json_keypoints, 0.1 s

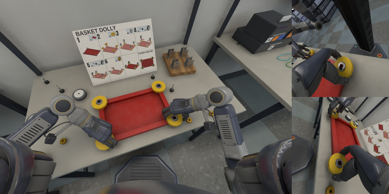R 340 -140 39, 0 0 -100, 19 98 0, 73, tips 15 3 124, 24 89 125, 6 92 125, -10 43 56, -22 42 51. L 232 182 41, -1 0 -100, 44 90 0, 72, tips 15 -2 124, 23 -90 126, 6 -88 126, -10 -43 56, -22 -42 51. Base. Head 0 57. Camera 102 1 597, 54 0 -84, 0 -100 0
{"right": {"points": [339.3, -139.9, 159.1, 330.6, -185.6, 39.2, 348.6, -94.5, 39.1], "thumb": [15.0, 2.6, 124.3], "index": [23.9, 89.1, 125.4], "middle": [6.2, 91.7, 125.2], "ring": [-10.5, 42.9, 56.0], "little": [-22.0, 41.8, 51.0]}, "left": {"points": [233.3, 181.6, 160.6, 252.2, 223.2, 40.5, 211.3, 140.7, 40.8], "thumb": [15.0, -1.7, 124.3], "index": [23.5, -89.7, 125.8], "middle": [6.5, -87.9, 125.5], "ring": [-10.4, -42.8, 56.1], "little": [-22.1, -41.7, 50.8]}, "base": [0.0, 0.0, 0.000], "head": [0.002, 0.998]}

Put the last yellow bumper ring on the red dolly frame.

{"right": {"points": [339.3, -139.8, 158.9, 330.1, -188.4, 39.1, 349.1, -92.1, 38.7], "thumb": [15.0, -0.4, 124.3], "index": [23.9, 93.1, 125.4], "middle": [6.2, 95.7, 125.2], "ring": [-10.2, 42.3, 55.9], "little": [-21.4, 41.4, 51.0]}, "left": {"points": [233.3, 181.5, 160.8, 253.5, 225.7, 40.7, 210.1, 138.1, 41.0], "thumb": [14.0, 1.3, 124.3], "index": [23.5, -93.7, 125.8], "middle": [6.5, -91.9, 125.6], "ring": [-10.5, -43.0, 56.1], "little": [-21.6, -41.3, 51.1]}, "base": [0.0, -0.1, 0.000]}
